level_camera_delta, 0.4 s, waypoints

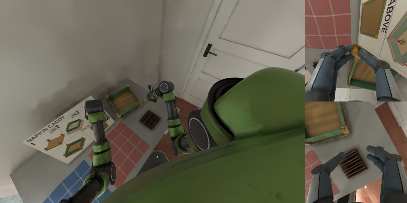R -21 673 445, -19 93 32, 89 2 46, 50, tips 0 -34 146, 12 33 147, -12 33 147. L -349 696 310, 4 100 -5, -73 6 68, 7, tips 0 11 145, 12 -14 146, -12 -11 146. Base. Camera 1656, 0 84 54, 100 0 0

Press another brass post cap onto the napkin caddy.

R500500500500500500501t500500500i500500500m500500500 L555530565501514499493t500489495i500510496m500509496 B500500500
